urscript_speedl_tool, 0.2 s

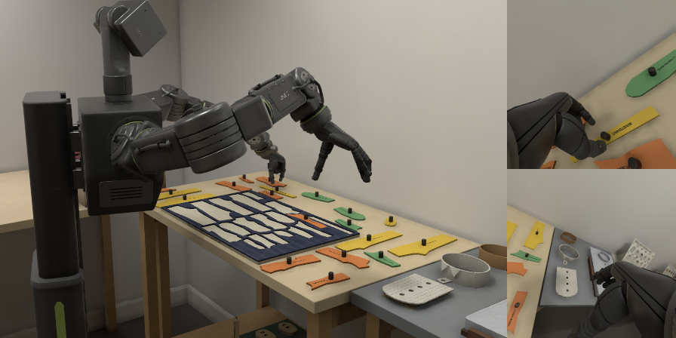R 175 310 1191, 0 100 0, 100 0 1, 81, tips 13 -10 103, 18 89 104, 3 90 105, -11 90 102, -24 88 86. L 78 536 2012, 0 100 0, -67 0 -74, 16, tips 12 -19 105, 12 -59 106, 5 -37 62, -8 -34 55, -18 -33 50. Base. Camera 1432, 0 24 97, 100 0 0

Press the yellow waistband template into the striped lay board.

speedl(in_tool([0.000, 0.000, 0.000, 0.00, 0.00, 0.00]), a=5) # right
rq_move(0) # right
set_thumb([0.000, 0.000, 0.000]) # right
set_index([0.000, 0.000, 0.000]) # right
set_middle([0.000, 0.000, 0.000]) # right
set_ring([0.000, 0.000, 0.000]) # right
set_little([0.000, 0.000, 0.000]) # right
speedl(in_tool([0.005, -0.005, 0.080, 0.00, 0.00, 0.00]), a=5) # left
rq_move(234) # left
set_thumb([-0.004, -0.038, 0.000]) # left
set_index([0.001, 0.031, 0.000]) # left
set_middle([0.000, 0.000, 0.000]) # left
set_ring([0.000, 0.000, 0.000]) # left
set_little([0.000, 0.000, 0.000]) # left
set_base([0.000, 0.000, 0.00])
